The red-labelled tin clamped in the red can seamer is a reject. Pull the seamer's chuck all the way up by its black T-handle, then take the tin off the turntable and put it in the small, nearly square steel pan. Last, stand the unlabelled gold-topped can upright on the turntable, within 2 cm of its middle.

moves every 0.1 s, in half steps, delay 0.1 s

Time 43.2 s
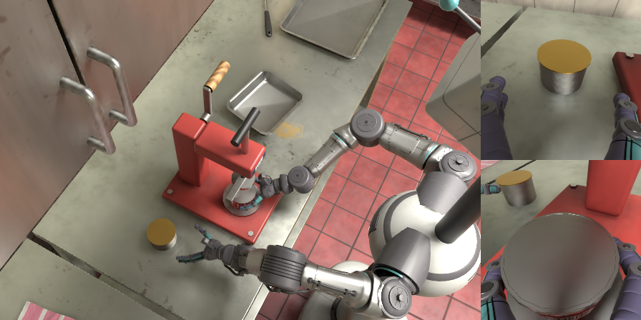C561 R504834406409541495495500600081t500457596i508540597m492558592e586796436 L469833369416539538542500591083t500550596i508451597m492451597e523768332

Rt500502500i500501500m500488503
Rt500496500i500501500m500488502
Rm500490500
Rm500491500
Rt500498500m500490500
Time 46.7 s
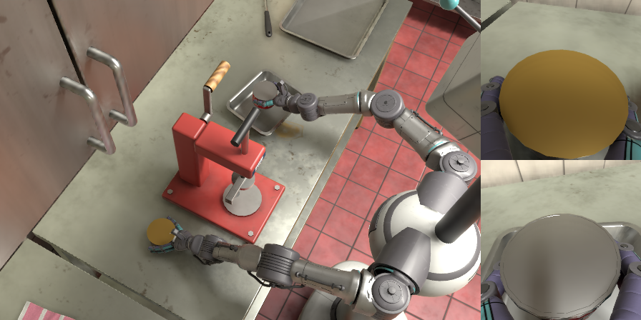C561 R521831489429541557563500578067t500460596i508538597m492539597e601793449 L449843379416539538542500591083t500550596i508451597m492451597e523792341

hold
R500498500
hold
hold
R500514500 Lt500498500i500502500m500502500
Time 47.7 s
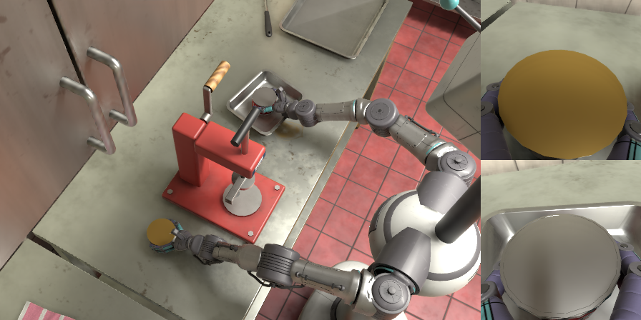C561 R521840489429541557563500578067t500460596i508538597m492539597e598799446 L449843379416539538542500591070t500542596i508460597m492460597e523792341

R500512500 Lt500486503i500509502m500511502
Lt500472500i500520501m500522501
R502502499 Lt500465496i500528499m500530499
Li500528499
Lt500465493i500530497m500532497
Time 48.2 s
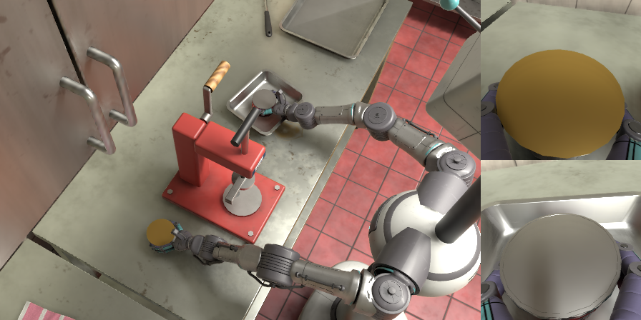C561 R521842489429541557563500578067t500460596i508538597m492539597e597801444 L449843379416539538542500591067t500539597i508461597m492460597e523792341

R500500500
hold
hold
hold
hold
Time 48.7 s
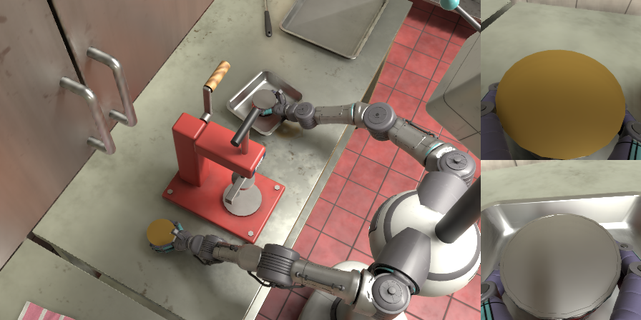C561 R521842489429541557563500578067t500460596i508538597m492539597e597801444 L449843379416539538542501591066t500539596i508462597m492460597e523792341

hold
hold
hold
Rt500534495i500469496m500468497 L502496499
Rt500517501i500485501m500484501 L503480498
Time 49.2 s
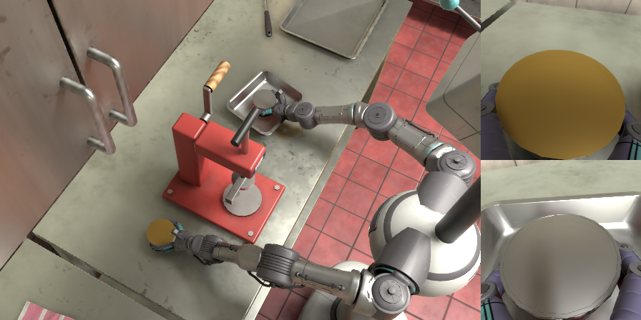C561 R521842489429541557563500578067t500460596i508538597m492539597e597801444 L449843379416539538542501591066t500539596i508462597m492460597e523792341

R500500500498498501500t500499500i500500501m500500501 L509462495
Ri500501500m500501500 L520442495
L537432492502502499500
Rt500500501i500500499m500500499 L565448491500504500500
R502500499t500499500i500501500m500501500 L590472490500504500500
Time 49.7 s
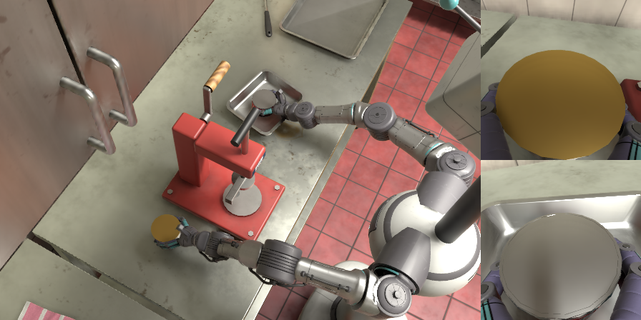C561 R520843489428541556562500578072t500458596i508540597m492541596e597801444 L455831378417539539542500591066t500539596i508462597m492460597e523777338

Rt500495500i500505500m500504500 L603490492500504500500
Rt500492499i500508500m500508500 L605498493500504500500
Rt500491498i500510499m500509499 L607500496500504500500
R500496500t500493498i500508498m500507498 L605500504500504500500e515474517
R503484498m500503499 L599502525500506500500e517486536
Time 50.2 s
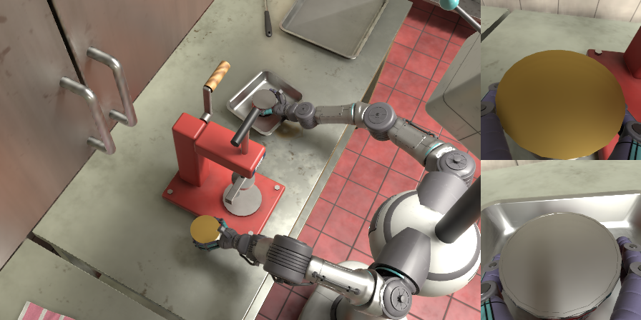C561 R521843489428541556562500578083t500449595i508550596m492551596e598802445 L482829376418539542545500589066t500539596i508462597m492460597e526763335

R509468495 L589504547500506500500
R516448488 L569504573500506500500
R525434480501502502500 L548504588500506500500
R539432467 L534504592500506500500
R551440457 L528504586499506498500
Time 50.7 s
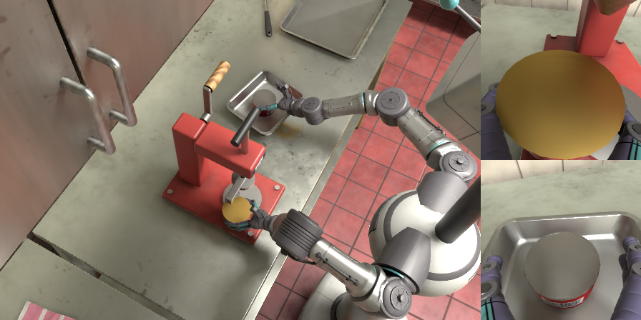C561 R525831486429540557563501578083t500446594i508553594m492552595e604793451 L501830393420538546550500587066t500539596i508462597m492461597e531762349

R555450455 L520504565
R550460456 L514502543500504500500
R538472466 L506500522
R526484477
R512492488
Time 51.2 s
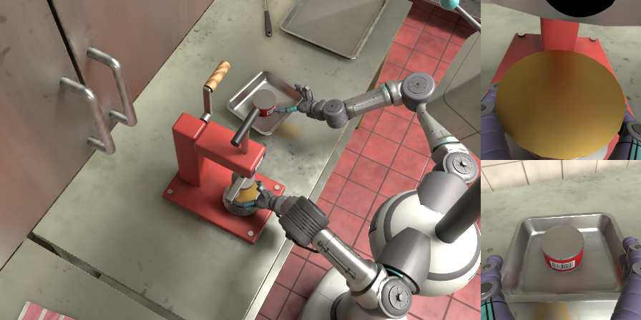C561 R537820476429540557563501578083t500446594i508553594m492552595e619784457 L505831406422539549553500585066t500539596i508462597m492461597e536766357

hold
hold
hold
L500504500
L498512501
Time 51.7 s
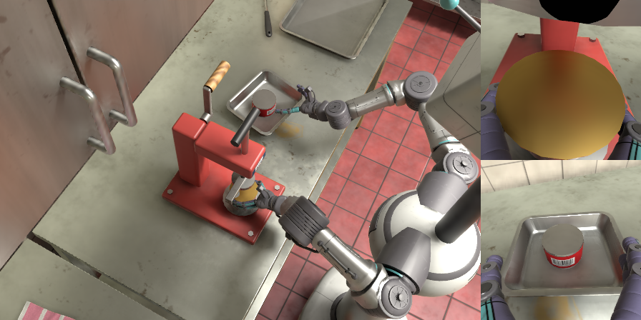C561 R538820475429540557563500578083t500446594i508553594m492552595e621784457 L505831406422539549553500585066t500539596i508462597m492461597e536766357

L497516502
R502498499 L498514501
L500508500
hold
R500500500 L499500498
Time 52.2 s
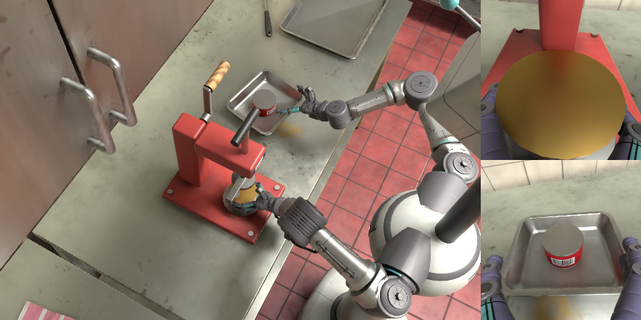C561 R538819475429540557563501578083t500446594i508553594m492552595e621784457 L504834406422539549553500585066t500539596i508462597m492461597e535769358

hold
Lt500473498i500522499m500524499
L500500500500498500500t500491501i500508501m500508501
Lt500501500i500499500m500499500
L500500500502498499500
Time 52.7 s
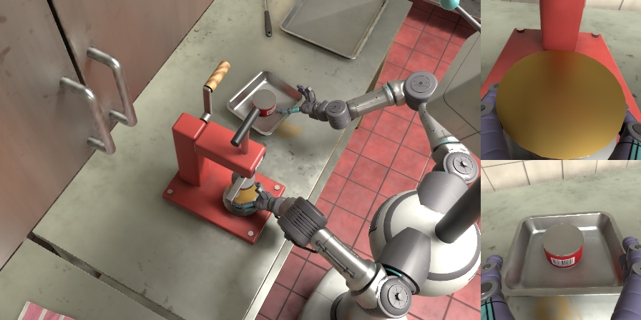C561 R538820475429540557563501578083t500446594i508553594m492552595e621784457 L504834406421539548552501585068t500540596i508461597m492460597e535769358

Lm500499500
Lt500500501i500499500
Lt500502500i500497500m500497500
Lt500507500i500493500m500494500
Lt500509499i500492500m500493500
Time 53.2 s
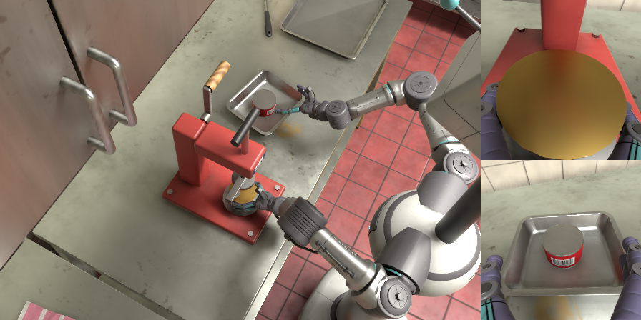C561 R538820475429540557563501578083t500446594i508553594m492552595e621784457 L504834406421539548552500586074t500543596i508458597m492457597e535769358

Lt500506500
L503500498t500502500
L515498491
L533496480
L553490468500502500500
